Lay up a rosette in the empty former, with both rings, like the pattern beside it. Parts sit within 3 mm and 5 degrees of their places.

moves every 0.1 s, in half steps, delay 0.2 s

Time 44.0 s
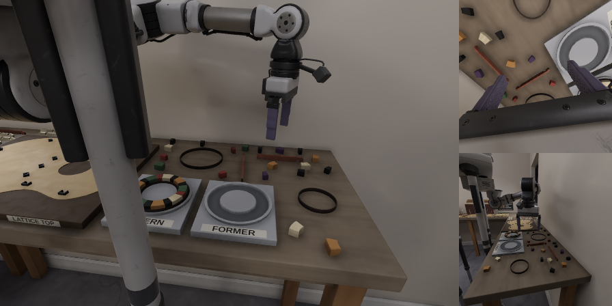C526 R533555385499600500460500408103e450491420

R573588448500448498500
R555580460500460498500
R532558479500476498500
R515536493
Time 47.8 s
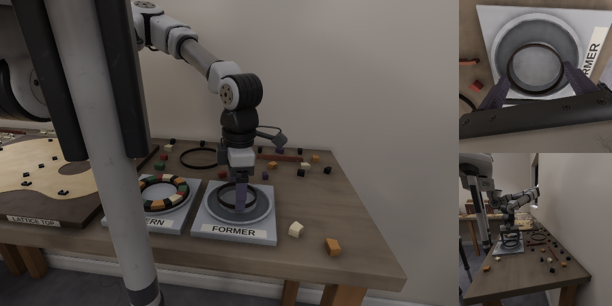C526 R505583362499600501513501401091e446493422

R506500499
R507500496498502500500
R505500497
R503502497
R502506500
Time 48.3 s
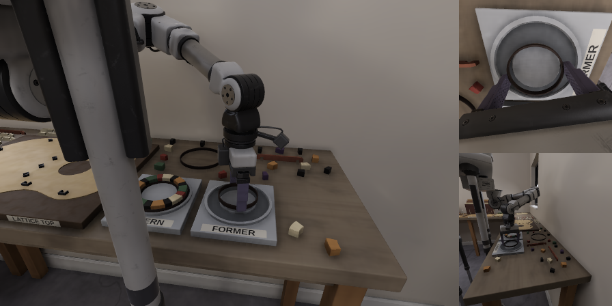C526 R506583361499600500512500401091e447494422

R500508500
R500508500
R500506500
R500506500
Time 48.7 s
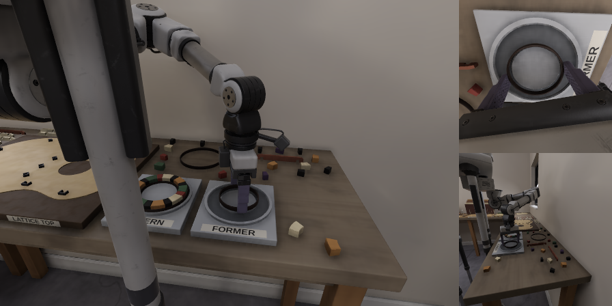C526 R506584361499600500512500401091e448495422

R500506500
R500506500
R500506500
R500506500
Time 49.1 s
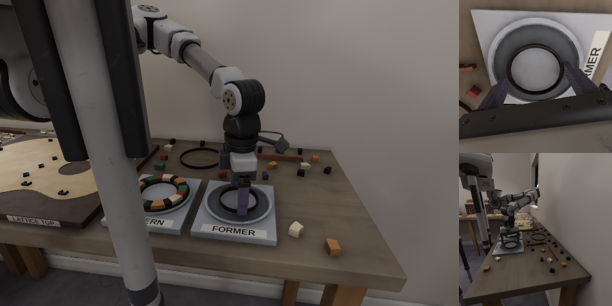C526 R506585361499600500512500401091e448495422

hold
R500504500
hold
hold
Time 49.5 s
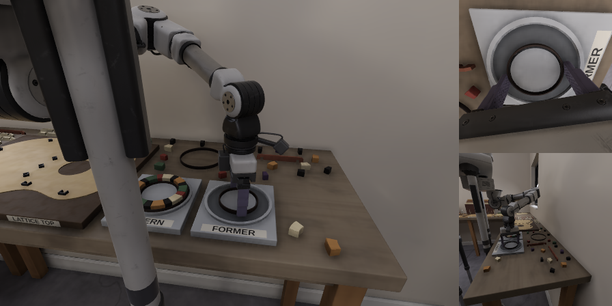C526 R506586361499600500512500401091e448496422

hold
R500502500500500500512
hold
hold
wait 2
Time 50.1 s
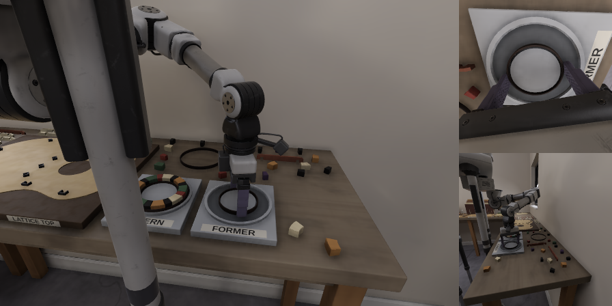C526 R506586361499600500512500401091e448496422

hold
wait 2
R500482502
R497464505
R488454521
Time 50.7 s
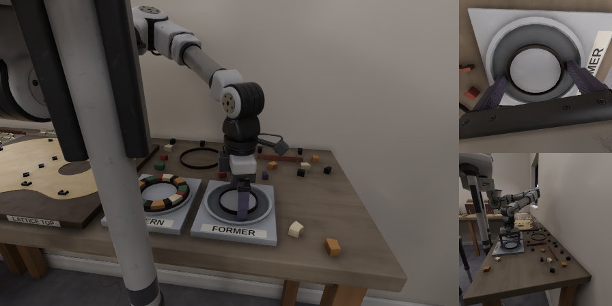C526 R506586361499600500512500401103e448496422

R478456539500500500460
R465472567500500500460
R453490588500500500460
R446500601
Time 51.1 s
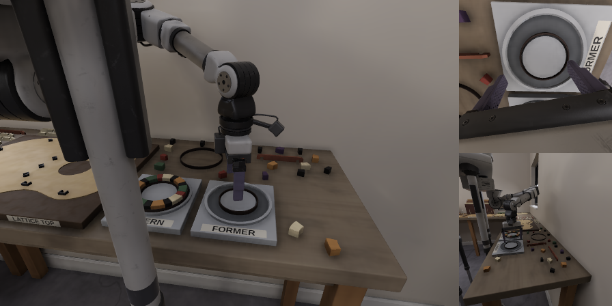C526 R503577367500600500512500401103e440491423

R443502606500500500460
R443502606500500500460
R444506602500500500460
R455522585502500502460
